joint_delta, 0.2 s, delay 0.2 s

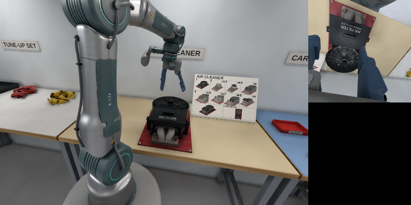R joints 50 0 104 7 78 -24, 312 -291 279, 7 11 -99, 46 88 13, 90. Torso joints 108. Base. Camera -322 -41 536, 85 -27 -45, -29 -96 2

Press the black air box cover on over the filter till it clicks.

done
